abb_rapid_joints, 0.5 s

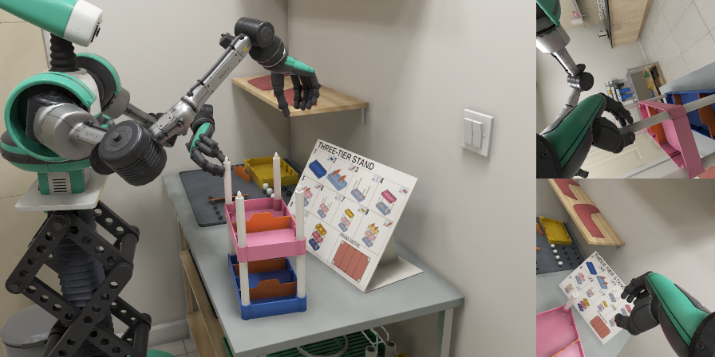R joints 78 53 -40 89 87 -82 -10, 552 -246 443, 12 11 -99, 75 64 16, 29, tips 15 25 124, 21 69 125, 4 69 125, -12 70 122, -28 72 109. L joints 48 27 -57 118 72 -47 -86, 391 -143 276, 64 -60 -48, 69 73 -1, 15, tips 15 -31 125, 24 -59 126, 7 -62 125, -10 -42 57, -22 -41 52. Torso joints 325. Base. Camera 332 -1375 694, 13 93 -34, 99 -15 -4
T_ROB_R: MoveAbsJ [78.5,53.1,-39.8,89.2,87.4,-82.5,-9.7], vmax, fine, tool0;
T_ROB_R: g_MoveTo 29.4;
T_ROB_R: Set_thumb [15.1,24.8,124.5];
T_ROB_R: Set_index [20.9,69.1,125.1];
T_ROB_R: Set_middle [4.1,69.5,124.9];
T_ROB_R: Set_ring [-12.4,70.1,121.7];
T_ROB_R: Set_little [-27.5,72.1,109.4];
T_ROB_L: MoveAbsJ [47.8,26.9,-57.1,118.2,71.6,-47.3,-86.0], vmax, fine, tool0;
T_ROB_L: g_MoveTo 15.3;
T_ROB_L: Set_thumb [14.8,-30.7,124.7];
T_ROB_L: Set_index [24.0,-59.5,125.5];
T_ROB_L: Set_middle [6.6,-62.4,124.9];
T_ROB_L: Set_ring [-10.3,-42.4,57.3];
T_ROB_L: Set_little [-21.8,-41.5,52.2];
Set_torso [324.9];
Set_base [0.0,0.0,0.0];

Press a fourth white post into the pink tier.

T_ROB_R: g_MoveTo 29.8;
T_ROB_R: Set_thumb [15.1,24.9,124.5];
T_ROB_R: Set_index [20.9,69.0,125.5];
T_ROB_R: Set_middle [4.1,69.0,125.4];
T_ROB_R: Set_ring [-12.4,70.0,121.7];
T_ROB_R: Set_little [-27.4,72.0,109.4];
T_ROB_L: MoveAbsJ [55.9,21.1,-57.4,112.7,73.3,-60.6,-68.9], vmax, fine, tool0;
T_ROB_L: g_MoveTo 29.1;
T_ROB_L: Set_thumb [14.8,-24.4,124.7];
T_ROB_L: Set_index [24.1,-69.0,125.4];
T_ROB_L: Set_middle [6.6,-69.5,125.0];
T_ROB_L: Set_ring [-10.2,-39.8,63.4];
T_ROB_L: Set_little [-21.0,-39.4,56.6];
Set_base [0.0,0.3,0.0];
